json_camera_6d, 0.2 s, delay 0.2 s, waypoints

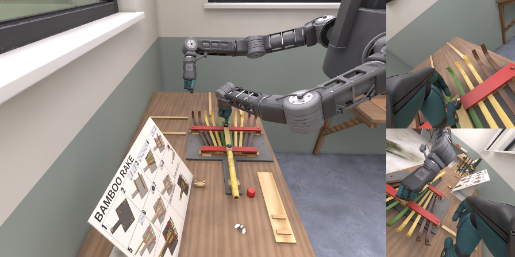R -5 -187 1172, 1 84 54, -4 54 -84, 25, tips 16 19 106, 16 75 108, 6 43 74, -10 40 66. L 161 -33 1145, 0 85 53, -7 53 -85, 7, tips 17 -31 106, 18 -63 108, 6 -44 74, -10 -40 66. Base. Camera 650, 0 -84 -54
{"right": {"position": [-0.005, -0.187, 1.172], "rotation": [0.999, 0.015, -0.035, -0.038, 0.536, -0.843], "gripper": 0.025, "thumb": [0.016, 0.019, 0.106], "index": [0.016, 0.075, 0.108], "middle": [0.006, 0.043, 0.074], "ring": [-0.010, 0.040, 0.066]}, "left": {"position": [0.161, -0.033, 1.145], "rotation": [0.997, 0.037, -0.063, -0.073, 0.528, -0.846], "gripper": 0.007, "thumb": [0.017, -0.031, 0.106], "index": [0.018, -0.063, 0.108], "middle": [0.006, -0.044, 0.074], "ring": [-0.010, -0.040, 0.066]}, "base": [0.000, 0.000, 0.000]}

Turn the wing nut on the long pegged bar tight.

{"right": {"position": [-0.004, -0.187, 1.173], "rotation": [0.999, 0.015, -0.035, -0.038, 0.537, -0.843], "gripper": 0.024, "thumb": [0.016, 0.020, 0.106], "index": [0.016, 0.075, 0.108], "middle": [0.006, 0.043, 0.075], "ring": [-0.010, 0.040, 0.066]}, "left": {"position": [0.161, -0.032, 1.143], "rotation": [0.682, -0.399, 0.613, 0.732, 0.359, -0.579], "gripper": 0.007, "thumb": [0.017, -0.031, 0.106], "index": [0.018, -0.063, 0.108], "middle": [0.006, -0.044, 0.074], "ring": [-0.010, -0.040, 0.066]}, "base": [0.000, 0.000, 0.000]}
